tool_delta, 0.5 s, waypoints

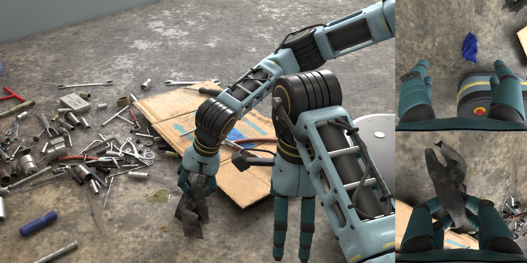R -30 715 761, -27 96 5, -96 -27 5, 1, tips 19 -20 130, 19 -3 129, -19 7 133, -19 -8 133. L 132 507 470, 0 100 0, 11 0 99, 112, tips 19 66 131, 19 -66 131, -19 -66 131, -19 66 131. Camera 813, -1 58 81, 100 2 0

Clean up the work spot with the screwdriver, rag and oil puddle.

R415571518465492526499t500521490i500472478m500463473r500537473 L500500500500500500500
